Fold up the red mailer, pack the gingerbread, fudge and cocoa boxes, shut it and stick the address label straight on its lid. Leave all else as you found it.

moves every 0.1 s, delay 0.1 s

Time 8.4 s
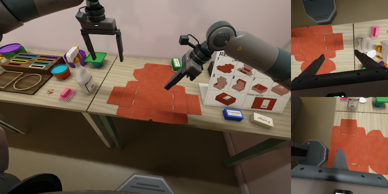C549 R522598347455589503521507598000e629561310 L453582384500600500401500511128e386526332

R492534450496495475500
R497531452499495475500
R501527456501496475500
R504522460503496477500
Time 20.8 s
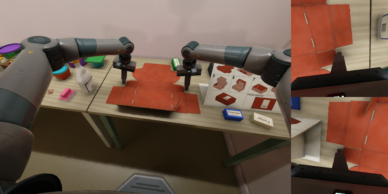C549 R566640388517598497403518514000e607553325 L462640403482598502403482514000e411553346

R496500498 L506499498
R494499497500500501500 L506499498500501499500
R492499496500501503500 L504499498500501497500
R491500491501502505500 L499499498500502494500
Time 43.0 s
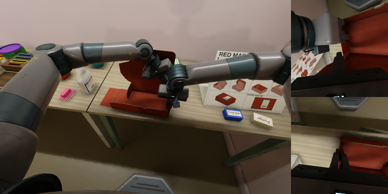C549 R532636351505598520402501521008e610550324 L536616365557582493421557521000e415560347

L501521500
L500519500
L500524500
L499527500
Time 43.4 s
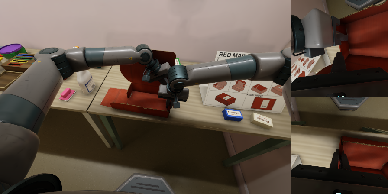C549 R532636351505598521402500521008e610550324 L536621365558581493422558522000e415563347

L499530501
L499528501
L498526501
hold
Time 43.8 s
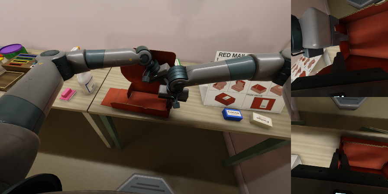C549 R532636352505598521402500521008e610551325 L537621366560580493423560521000e415565348

hold
hold
R500499499 L498529500
L498531501
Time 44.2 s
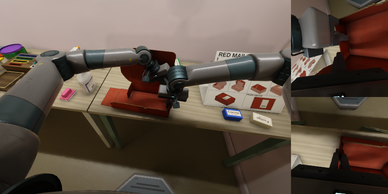C549 R532636352505597522402500521008e610551325 L537621366561579493423561522000e415565348

hold
hold
L498530500
hold
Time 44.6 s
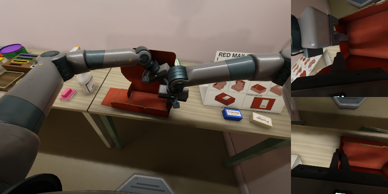C549 R533636353505597522402500521008e611551326 L537621366561579493424561522000e415566348

hold
hold
hold
R501501501500500500500
hold
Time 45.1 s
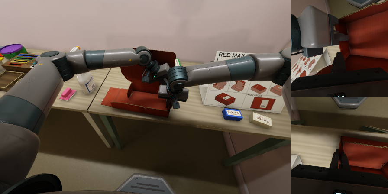C549 R532636353505597523402500521008e610551326 L537621366561579493424561522000e415566348

hold
hold
R501501501500500500500
hold
hold
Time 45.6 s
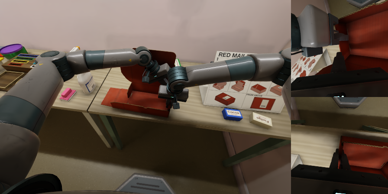C549 R533636353505597524402500521008e611551326 L537621366561579493424561522000e415566348

hold
hold
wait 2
R501501501499500500500
hold
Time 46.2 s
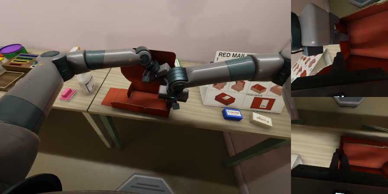C549 R533636353506597525402500521008e610551326 L538621367562578493424561521000e415566348

R501501500499500500510
R501501500499500500503
hold
hold
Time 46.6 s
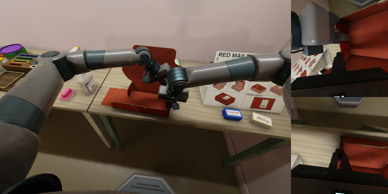C549 R532636353505597525402500521011e610551326 L538621366562578493424562522000e415566348

hold
R501500501499500500500
hold
hold
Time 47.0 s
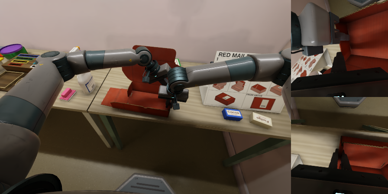C549 R533636353505597524402500521011e610551326 L538621366562578493424562522000e415566348

R500500501 L494515500
L493501500
L493496500
L495493498
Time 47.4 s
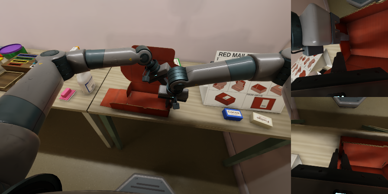C549 R532636352505597524402500521011e610550325 L537621366560580493423560521000e415565347

R502500498500501499497
hold
R502500498 L498499498
R500500499500500500500 L500509499
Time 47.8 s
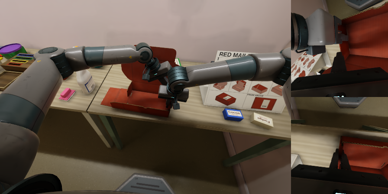C549 R532636352505597524402500521009e610550324 L536619365558581493421558521000e415562347

L500518499
L501522499
L500525499
L500528499
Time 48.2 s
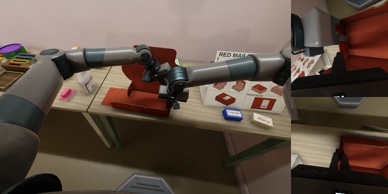C549 R533636352505597524402500521009e610551324 L537621365559581493422559522000e415564347

L499530499
hold
L498527499
L498526499
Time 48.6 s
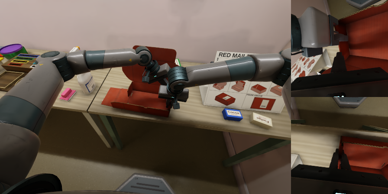C549 R533637353505597524402500521009e611551325 L537622366560579493423560521000e415566347

R500500499500500500496
R500500499500500500497
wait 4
R499499497498500501500 L498530499
R498499496497499501500 L499533499
R498499495496499501500
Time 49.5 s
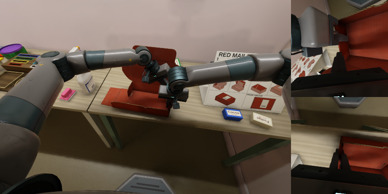C549 R533636353506597524402500521008e611551325 L537622366561579492423561521000e415566347

L498532499
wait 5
R501500500500500500500
hold
hold
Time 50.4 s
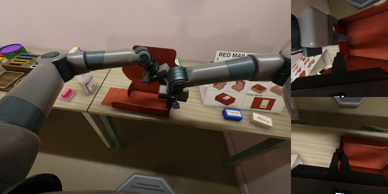C549 R533637353506597524402501521008e610551325 L537622366561579492424561521000e415567347

hold
R501501501
hold
hold
hold
R501501501500500500504
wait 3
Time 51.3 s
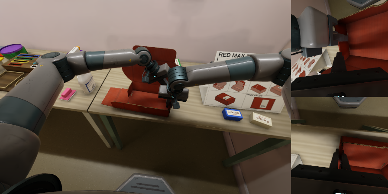C549 R533637353506597524402501521008e611551326 L537622367561579492424561521000e415567348

hold
hold
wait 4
R500501501498500501500
R500502502496499501500
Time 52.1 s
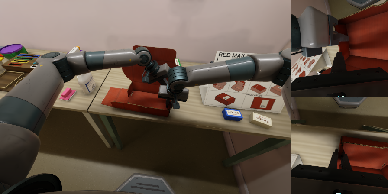C549 R533637353506597524402501521012e611551326 L537622367561579492424561521000e415567348

hold
hold
R501501501
hold
